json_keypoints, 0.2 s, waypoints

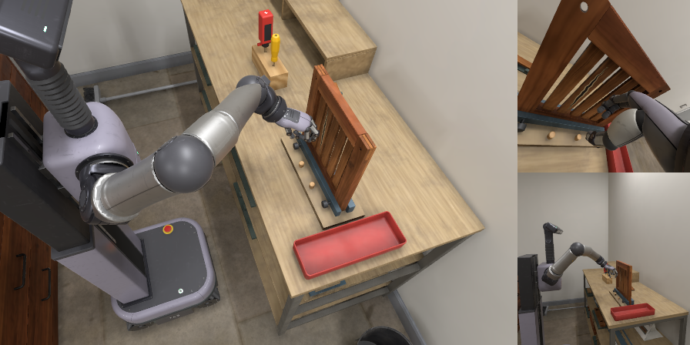R 547 -89 200, 20 -1 -98, 83 -53 17, 34, tips 13 16 104, 20 63 105, 5 62 105, -8 34 56. Base. Camera 260 -578 877, 18 51 -84, 95 -32 1
{"arm": {"points": [523.8, -87.7, 317.6, 524.9, -74.7, 195.3, 569.6, -102.9, 204.5], "thumb": [12.7, 16.2, 104.4], "index": [20.3, 62.6, 104.8], "middle": [5.4, 62.2, 104.9], "ring": [-8.4, 33.7, 55.5]}, "base": [0.0, 0.0, 0.000]}

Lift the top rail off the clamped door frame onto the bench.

{"arm": {"points": [522.6, -101.1, 394.4, 524.1, -92.5, 271.7, 574.8, -107.4, 283.2], "thumb": [12.8, 16.3, 104.4], "index": [20.2, 63.0, 104.8], "middle": [5.5, 62.7, 104.9], "ring": [-8.4, 33.7, 55.1]}, "base": [0.1, 0.0, 0.000]}
